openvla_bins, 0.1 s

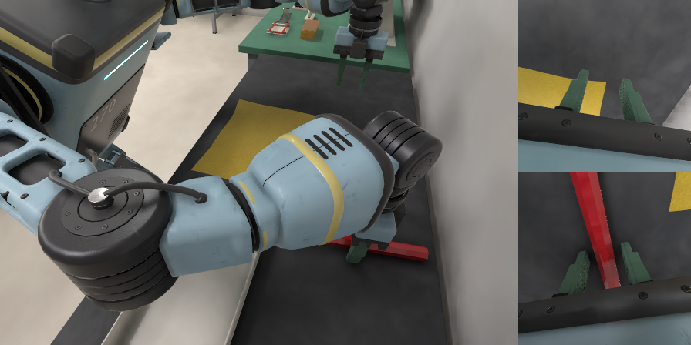R 160 119 491, -1 70 71, 18 -70 69, 44. L 233 -232 733, -1 71 71, 95 23 -22, 44. Camera 444, 1 -70 -71

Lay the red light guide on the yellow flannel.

128 128 128 128 129 129 10 128 128 128 128 128 128 102
